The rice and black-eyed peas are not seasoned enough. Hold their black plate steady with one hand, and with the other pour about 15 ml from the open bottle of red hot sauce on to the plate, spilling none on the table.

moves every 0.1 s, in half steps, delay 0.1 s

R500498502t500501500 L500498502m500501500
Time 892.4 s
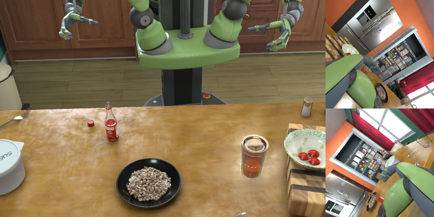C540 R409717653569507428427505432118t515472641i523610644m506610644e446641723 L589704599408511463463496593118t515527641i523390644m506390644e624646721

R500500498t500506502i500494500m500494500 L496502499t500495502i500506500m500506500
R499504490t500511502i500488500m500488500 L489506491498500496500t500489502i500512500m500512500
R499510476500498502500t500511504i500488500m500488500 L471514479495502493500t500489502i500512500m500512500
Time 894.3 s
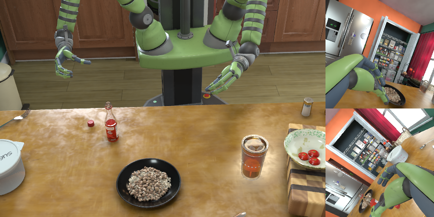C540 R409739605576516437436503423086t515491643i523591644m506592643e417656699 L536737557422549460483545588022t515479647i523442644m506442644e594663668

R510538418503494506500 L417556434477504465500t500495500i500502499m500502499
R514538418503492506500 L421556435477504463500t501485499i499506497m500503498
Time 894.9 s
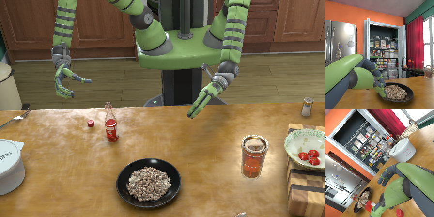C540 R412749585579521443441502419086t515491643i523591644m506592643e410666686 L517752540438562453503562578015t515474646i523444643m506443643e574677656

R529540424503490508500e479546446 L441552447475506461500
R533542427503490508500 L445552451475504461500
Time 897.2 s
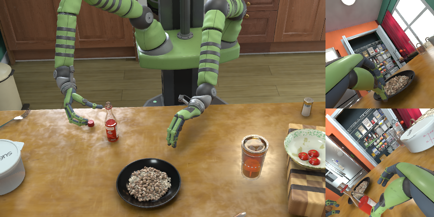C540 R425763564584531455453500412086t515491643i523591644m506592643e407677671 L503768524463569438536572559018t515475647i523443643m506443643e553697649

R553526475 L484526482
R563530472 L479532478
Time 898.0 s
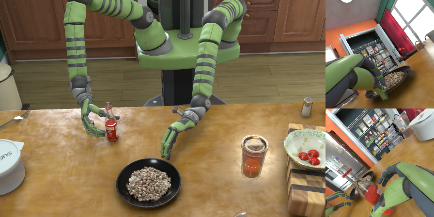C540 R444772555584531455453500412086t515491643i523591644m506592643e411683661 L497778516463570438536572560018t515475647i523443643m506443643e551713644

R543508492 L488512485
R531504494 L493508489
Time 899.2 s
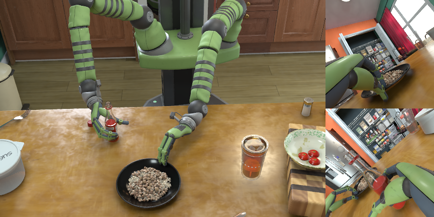C540 R451774553584531455453500412070t515499645i523584644m506584643e412684658 L494781513463570438536572560010t515475647i523450644m506450644e551719643

Rt500505500i500495500m500495500 Lt499500500i500501499m500501499
Rt500504500i500496500m500495500 Lt500495500i499502498m500501498
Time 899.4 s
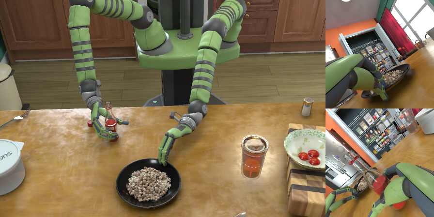C540 R451774553584531455453500412064t515501645i523580644m506581643e412684658 L494781513463569438536572559010t515476647i523451644m506451645e551719643

Rt500502500i500498500m500499500
Rt500503501i500496500m500498500 Li499503499m500502499
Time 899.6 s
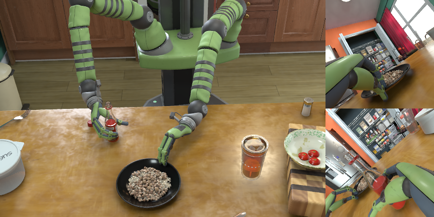C540 R451774553584531455453500412058t515505646i523578644m506579643e412684658 L494781513463569438536572559009t515474647i523450644m506450644e551719643

Rt500499500i500499500 Lt500497500
Li500503499
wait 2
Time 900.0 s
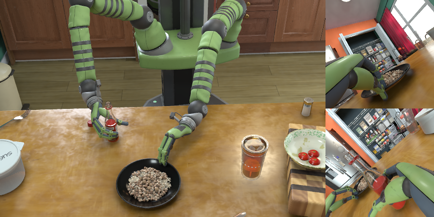C540 R451774553584531455453500412058t515504646i523577644m506578643e412684658 L494781513463569438536572559008t515474647i523451644m506450644e551719643

Rt500502500i500497500m500498500
Rt500504500i500495500m500495500
Rt500505500
Rt500505500i500495500m500496500
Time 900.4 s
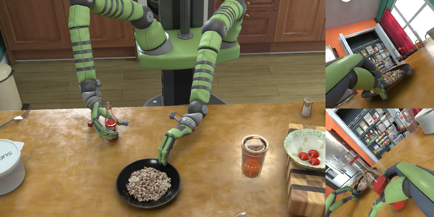C540 R451774553584531455453500412051t515507646i523573644m506574643e412684658 L494781513463569438536572559008t515474647i523451644m506450644e551719643

Rt500505500i500495500m500496500
Rt499505500i500495500m500496500
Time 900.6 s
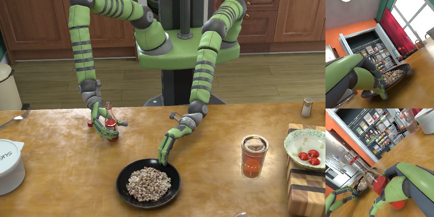C540 R451774553584531455453500412045t515511646i523571644m506572643e412684658 L494781513463569438536572559008t515474647i523451644m506450644e551719643

Rt499505500i500495500m500496500
Rt500499500i500501500m500496500
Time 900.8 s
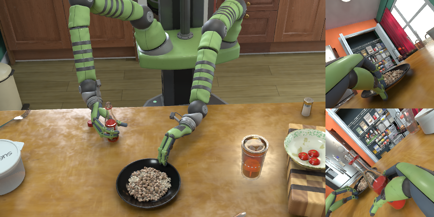C540 R451774553584531455453500412039t515515646i523568644m506569643e412684658 L494781513463569438536572559008t515474647i523451644m506450644e551719643

Ri500501500m500496500
Rt500498500m500496500
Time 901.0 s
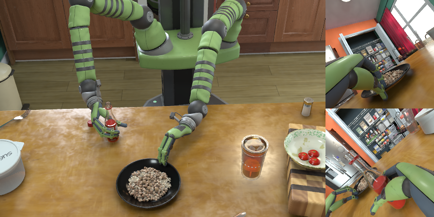C540 R451774553584531455453500412038t515514646i523569644m506567643e412684658 L494781513463569438536572559008t515474647i523451644m506450644e551719643

Rm500496500
Rm500496500
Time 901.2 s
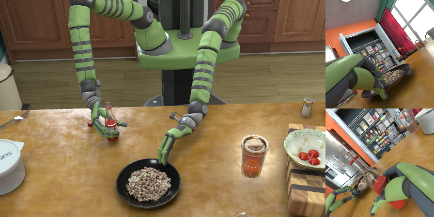C540 R451774553584531455453500412039t515513646i523569644m506565643e412684658 L494781513463569438536572559008t515474647i523451644m506450644e551719643

Rm500495500
Rm500495500
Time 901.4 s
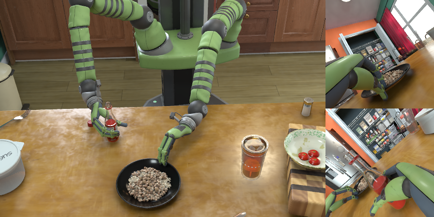C540 R451774553584531455453500412038t515513646i523569644m506563644e412684658 L494781513463569438536572559008t515474647i523451644m506450644e551719643

Rm500495500
Rm500495500
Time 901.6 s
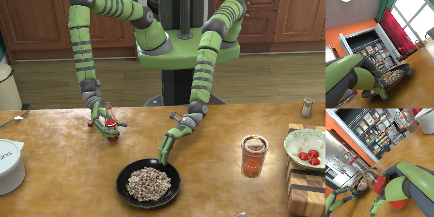C540 R451774553584531455453500412037t515513646i523569644m506560644e412684658 L494781513463569438536572559008t515474647i523451644m506450644e551719643

Rm500494500
R502498502500498500500t500506501i500496499m500498499
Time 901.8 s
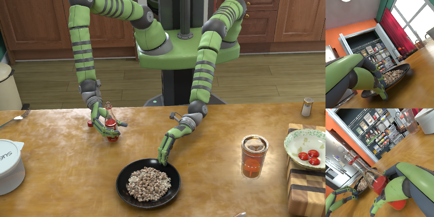C540 R451774553584531455453500412036t515513646i523569644m506558644e412684658 L494781513463569438536572559008t515474647i523451644m506450644e551719643

Rt501521501i499487496m500494496
Rt502536499i498480493m500490494
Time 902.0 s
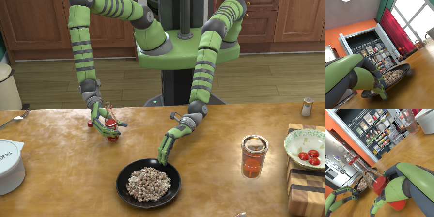C540 R451774553584531455453500412033t515514647i523567643m506558644e412684658 L494781513463569438536572559008t515474647i523451644m506450644e551719643

Rt502538497i498481493m500487493
Rt502534497m499487494
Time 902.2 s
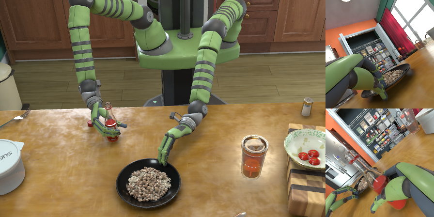C540 R451774553584531456453500412024t515522648i523563641m506558643e412684658 L494781513463569438536572559008t515474647i523451644m506450644e551719643

Rt502531497m499487494
hold
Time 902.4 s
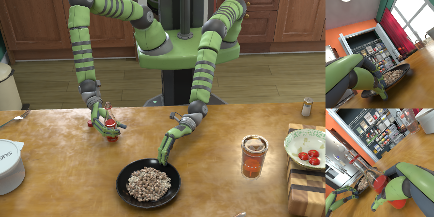C540 R451774553584531456453500412021t514524648i523562641m506557643e412684658 L494781513463569438536572559008t515474647i523451644m506450644e551719643

hold
R502488500
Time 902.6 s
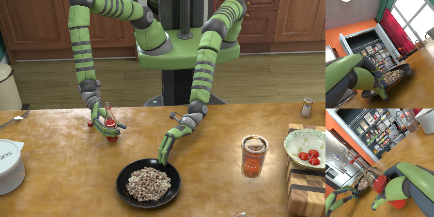C540 R451774553584531456453500412020t514525649i523562641m506557643e412684658 L494781513463569438536572559008t515474647i523451644m506450644e551719643

R502478498499500504500
R502464488496500513500
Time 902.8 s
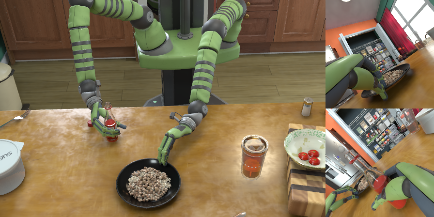C540 R451774553584531456453500412020t514525649i523562641m506557643e413684658 L494781513463569438536572559008t515474647i523451644m506450644e551719643

R505454475491500523500
R505452459488500534500
